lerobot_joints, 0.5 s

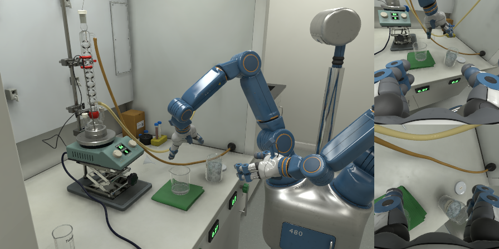R joints 41 1 -1 111 139 -76 4, 182 -507 151, -47 -15 -87, -80 50 34, 115, tips 0 -71 116, 15 70 118, -15 69 118. L joints -19 33 13 119 74 51 -37, 297 -203 199, -31 -91 -26, -95 28 15, 85, tips 0 54 116, 15 -53 117, -15 -53 117. Torso joints 148. Camera 1144 1 637, -84 -43 -34, -46 89 0
{"right_j1.pos": 41.3, "right_j2.pos": 0.6, "right_j3.pos": -0.5, "right_j4.pos": 111.1, "right_j5.pos": 139.0, "right_j6.pos": -76.4, "right_j7.pos": 4.2, "right_grip.pos": 100, "right_thumb_x.pos": 0.0, "right_thumb_y.pos": -70.7, "right_thumb_z.pos": 116.1, "right_index_x.pos": 15.1, "right_index_y.pos": 69.7, "right_index_z.pos": 117.6, "right_middle_x.pos": -14.7, "right_middle_y.pos": 69.1, "right_middle_z.pos": 117.7, "left_j1.pos": -19.3, "left_j2.pos": 32.9, "left_j3.pos": 13.1, "left_j4.pos": 119.3, "left_j5.pos": 74.3, "left_j6.pos": 50.6, "left_j7.pos": -37.3, "left_grip.pos": 74, "left_thumb_x.pos": 0.0, "left_thumb_y.pos": 54.4, "left_thumb_z.pos": 116.0, "left_index_x.pos": 15.2, "left_index_y.pos": -53.4, "left_index_z.pos": 117.3, "left_middle_x.pos": -15.2, "left_middle_y.pos": -53.4, "left_middle_z.pos": 117.3, "t1.pos": 147.9}

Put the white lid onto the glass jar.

{"right_j1.pos": 47.5, "right_j2.pos": -30.2, "right_j3.pos": -16.9, "right_j4.pos": 133.8, "right_j5.pos": 154.3, "right_j6.pos": -55.9, "right_j7.pos": -12.4, "right_grip.pos": 100, "right_thumb_x.pos": 0.0, "right_thumb_y.pos": -70.9, "right_thumb_z.pos": 116.0, "right_index_x.pos": 15.1, "right_index_y.pos": 69.6, "right_index_z.pos": 117.7, "right_middle_x.pos": -14.7, "right_middle_y.pos": 69.0, "right_middle_z.pos": 117.8, "left_j1.pos": -24.9, "left_j2.pos": 61.5, "left_j3.pos": 18.6, "left_j4.pos": 100.4, "left_j5.pos": 65.5, "left_j6.pos": 61.5, "left_j7.pos": -48.1, "left_grip.pos": 74, "left_thumb_x.pos": 0.0, "left_thumb_y.pos": 54.7, "left_thumb_z.pos": 116.0, "left_index_x.pos": 15.2, "left_index_y.pos": -53.3, "left_index_z.pos": 117.1, "left_middle_x.pos": -15.2, "left_middle_y.pos": -53.3, "left_middle_z.pos": 117.1, "t1.pos": 147.9}
